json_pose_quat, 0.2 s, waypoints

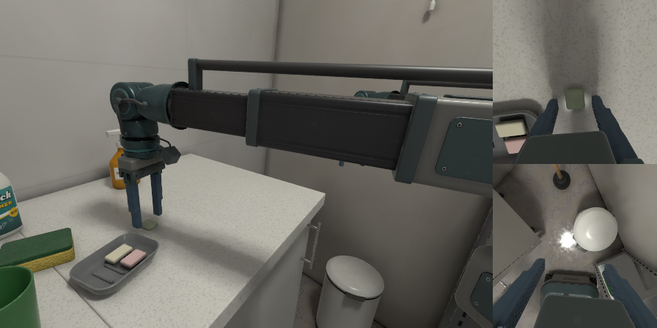R 771 14 899, 0 0 -100, 0 -100 0, 80. L 456 708 899, 0 -1 -100, 80 -60 1, 45. Camera -25 605 1187, 92 -20 -33, -19 -98 6
{"right": {"position": [0.771, 0.014, 0.899], "rotation": [0.001, 1.000, 0.000, -0.001], "gripper": 0.080}, "left": {"position": [0.456, 0.708, 0.899], "rotation": [0.003, 0.894, 0.448, 0.000], "gripper": 0.045}}

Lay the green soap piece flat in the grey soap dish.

{"right": {"position": [0.770, 0.014, 0.893], "rotation": [0.000, 1.000, 0.000, 0.000]}, "left": {"position": [0.456, 0.708, 0.894]}}
